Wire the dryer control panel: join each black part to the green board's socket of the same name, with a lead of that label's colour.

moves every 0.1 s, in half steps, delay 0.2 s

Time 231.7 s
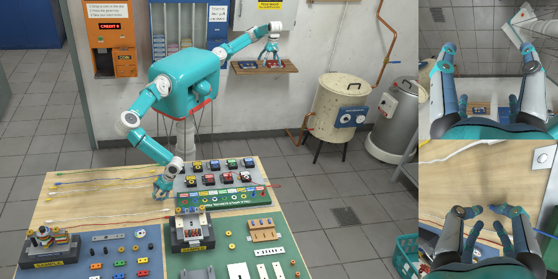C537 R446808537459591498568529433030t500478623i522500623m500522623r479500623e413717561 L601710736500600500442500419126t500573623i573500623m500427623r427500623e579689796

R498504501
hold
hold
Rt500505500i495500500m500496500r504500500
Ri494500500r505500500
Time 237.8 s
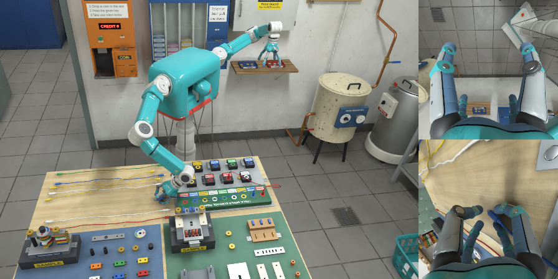C537 R447810536434575497557547432030t500479623i522500623m500522623r479500623e428727559 L600710736500600500442500419126t500573623i573500623m500427623r427500623e579689796

hold
Rm500505502
hold
Rt500504500i500500501m500500501r504500500
Ri497500501m500497501r505500500
Rt500505500i497500501m500497501r505500500
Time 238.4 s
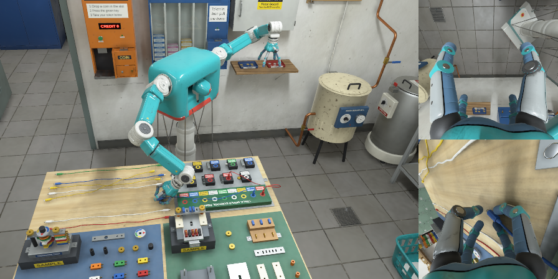C537 R447810536434575497557547432028t500479623i521500622m500521623r479500623e428727559 L600710736500600500442500419126t500573623i573500623m500427623r427500623e579689796

Rt500505500i497500501m500497501r505500500
Rt500505500i497500501m500496501r505500500
Rt500505500i496500501m500496501r505500500
Rt500505500i502500500m500502500r505500500
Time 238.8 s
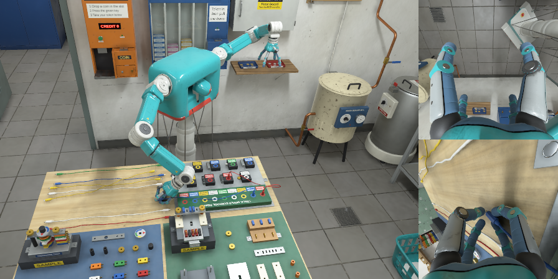C537 R447811536435576497557546432017t500485623i516500623m500516623r484500623e428728559 L601710736500600500442500419126t500573623i573500623m500427623r427500623e579689796

Rt500505500r506500500
Rt500505500i503500500r506500500
Rt500505500r506500500
Rt500499500m500502501r506500499
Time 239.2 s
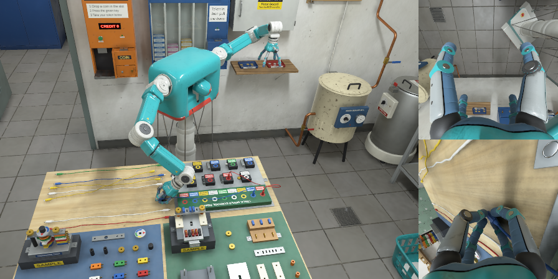C537 R447811536434575497557547432011t500491623i515500622m500515622r490500624e428728559 L601710736500600500442500419126t500573623i573500623m500427623r427500623e579689796

Rt500507496i491500496m500491496r512500493
Rt500520485i473500482m500473482r529500476
Rt500530474i461500465m500461465r539500457
Rt500531471i460500460m500461461r540500452
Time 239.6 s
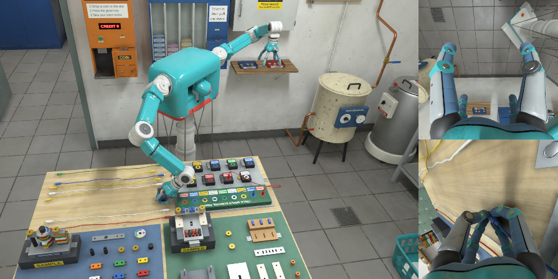C537 R447811536434575497557547432008t500492623i515500622m500514622r493500624e428728559 L601710736500600500442500419126t500573623i573500623m500427623r427500623e579689796

Rt500529473m500462462r539500454
hold
Rt500528474i461500461r539500453
hold
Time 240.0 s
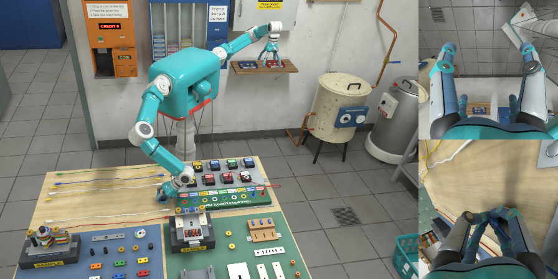C537 R446811536434575497556547432003t500495621i513500621m500512621r495500622e428728559 L600710736500600500442500419126t500573623i573500623m500427623r427500623e579689796

Rt500522482i467500473m500469474r533500467
R501498502t500508495i487500493m500487493r514500491
R501494502t500499500i501500500m500501500r499500500
R501490502t500498500i502500500m500502500r498500500
R498490501t500497500i502500500m500502500r497500500
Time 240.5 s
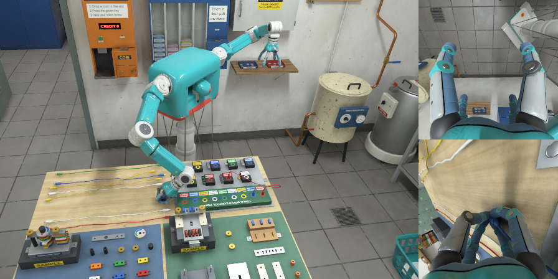C537 R447811536434575497557547432006t500493622i515500622m500513621r494500623e428728559 L601710736500600500442500419126t500573623i573500623m500427623r427500623e579689796

R498490501t500497499i503500499m500503499r497500499
R496492500t500489501i510500501m500510501r487500500
R496494500t500489501i511500501m500512501
Ri507500502m500508502
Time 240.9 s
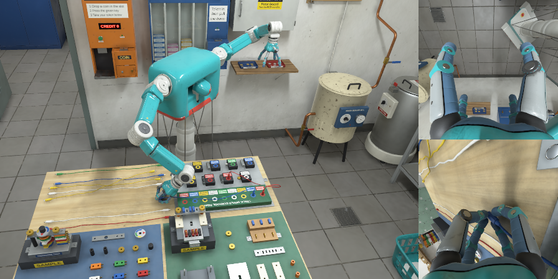C537 R446809536434575497557547432016t500488622i519500622m500517621r489500622e427727559 L600710736500600500442500419126t500573623i573500623m500427623r427500623e579689796

Rt500495501i500500501m500501501
Ri496500500m500497500
Rm500496500
Rm500498500r499500500
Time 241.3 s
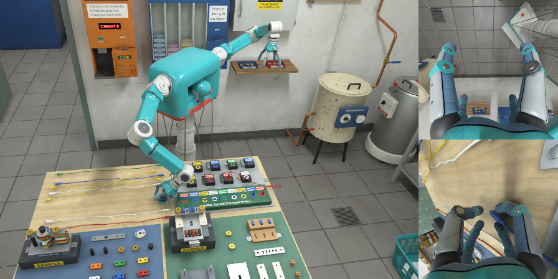C537 R446809536434575497557547432031t500479623i524500623m500524623r479500623e427726559 L601710736500600500442500419126t500573623i573500623m500427623r427500623e579689796

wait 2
R498504501
R498508501
R500510500
R500508500
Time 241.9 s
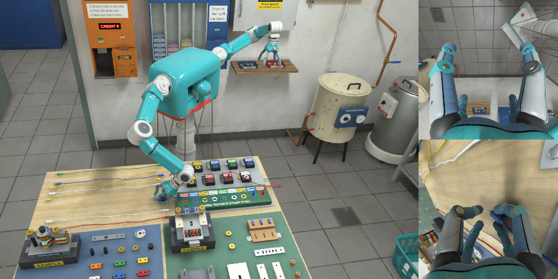C537 R446810536434575497557547432030t500478623i522500623m500522623r478500623e427727559 L600710736500600500442500419126t500573623i573500623m500427623r427500623e579689796

Ri501500501
hold
Ri503500502m500503502
Ri504500502m500504502
hold
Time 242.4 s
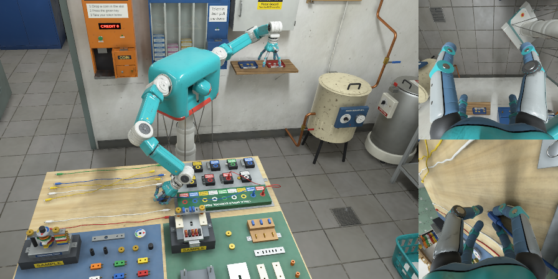C537 R446811536434575497557547432027t500478623i519500622m500519622r478500623e427728559 L601710736500600500442500419126t500573623i573500623m500427623r427500623e579689796

R499500503i505500502m500505502
R501496502i506500502
R503496501m500506502
R504500503i505500502m500505502
R504506503
R501510502
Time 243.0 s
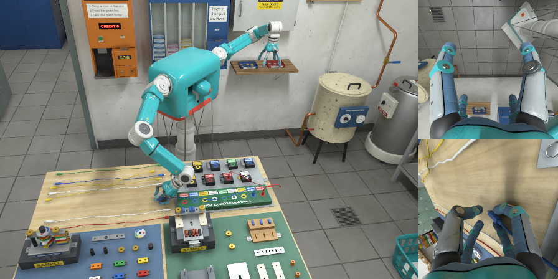C537 R447810536434575497557547432030t500478623i522500623m500522623r478500623e427727559 L600710736500600500442500419126t500573623i573500623m500427623r427500623e579689796

R501510502
Ri505500501
Rm500506502
Ri506500502
Rt500505500i499500501m500499501r504500500
Ri497500501m500496501
Rt500505500i496500501m500496500r505500500
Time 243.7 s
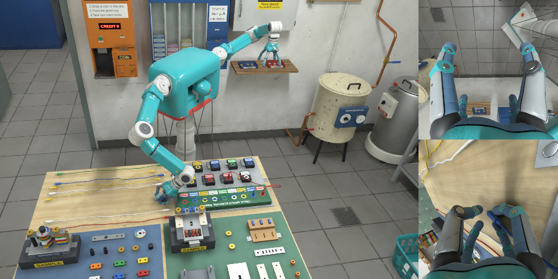C537 R447811536434575497557546432028t500478623i520500623m500520623r478500623e428728559 L600710736500600500442500419126t500573623i573500623m500427623r427500623e579689796

Rt500505500i496500501m500496500r505500500
Rt500505500i501500501m500501500r505500500
Rt500505500r505500500
Rt500505500i503500500r505500500
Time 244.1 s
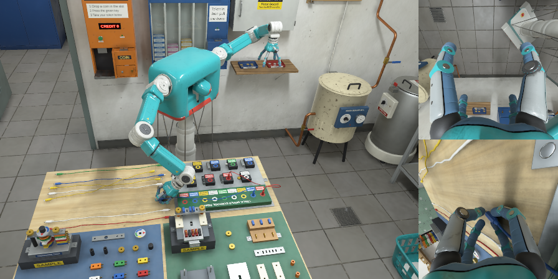C537 R447811536435576497557547432016t500485623i515500623m500515623r484500623e428728559 L601710736500600500442500419126t500573623i573500623m500427623r427500623e579689796

Rt500505500r505500500
Rt500505500m500502501r505500500
Rt500506500r505500500
Rt500500499r506500499
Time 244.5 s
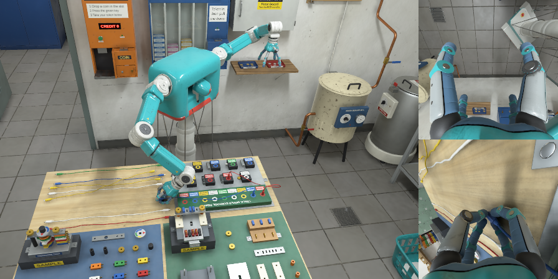C537 R447811536434575497557547432010t500491624i515500622m500515622r489500623e428728559 L601710736500600500442500419126t500573623i573500623m500427623r427500623e579689796

Rt500501499i502500501r503500499
Rt500515490i482500491m500482491r520500487
Rt500528479i467500475m500467475r534500469
Rt500533469i460500459m500460459r540500453
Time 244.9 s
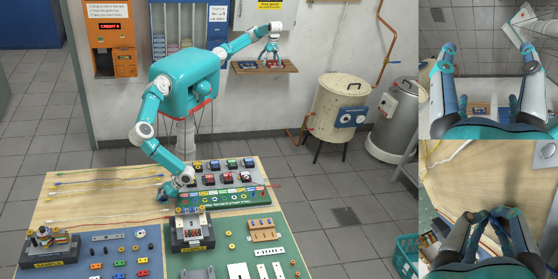C537 R447811536434575497557547432010t500492624i515500622m500515622r492500624e428728559 L601710736500600500442500419126t500573623i573500623m500427623r427500623e579689796

Rt500531471i461500461r539500455
Rt500529473r538500455
Ri463500464
Rm500460460
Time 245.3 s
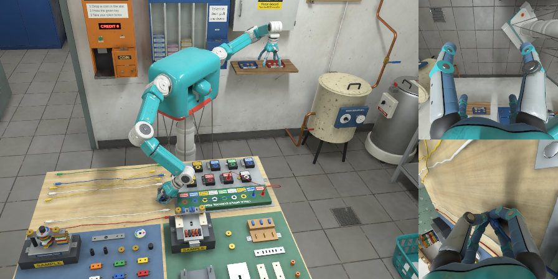C537 R447811536434575497556547432004t500496621i512500620m500513621r495500622e428728559 L600710736500600500442500419126t500573623i573500623m500427623r427500623e579689796

Rt500523481i469500475m500466472r533500468
Rt500509495i488500494m500486493r514500492
R500500500t500499500i501500500m500501500r499500500
R500498500t500498500i501500500m500502500r498500500
R498494501t500498499i502500499m500503499r497500499
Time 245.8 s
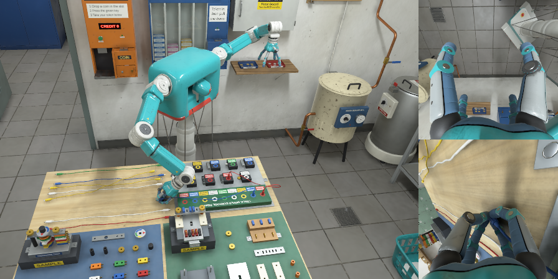C537 R447811536434575497556547432007t500494623i513500621m500514622r493500623e428728559 L601710736500600500442500419126t500573623i573500623m500427623r427500623e579689796

R497476499t500497499i503500499m500503499r497500499
R496454493t500488500i511500500m500510500r488500500
R495438478500502500500t500488501i514500502m500512501
R492432465500506500500t500490501i510500502m500507501r490500501
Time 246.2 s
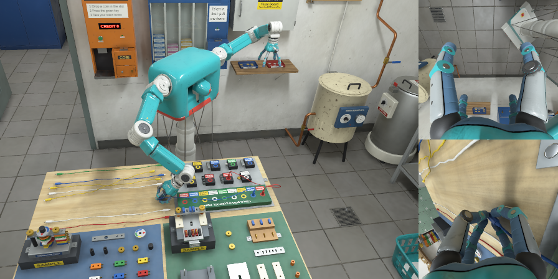C537 R447806535434575497557547432016t500489622i518500621m500519622r488500622e426725559 L601710736500600500442500419126t500573623i573500623m500427623r427500623e579689796

R489446465t500495501i502500502m500501501
R492464470500502500500i497500501m500496501
R496482484i495500500
R497492495i496500500
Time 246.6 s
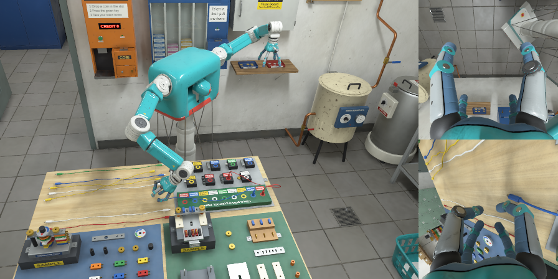C537 R445795528434575499555547431033t500479623i526500623m500525623r479500623e425719558 L600710736500600500442500419126t500573623i573500623m500427623r427500623e579689796

Rm500498500
hold
R501500502499500498500
R503508510500498488500
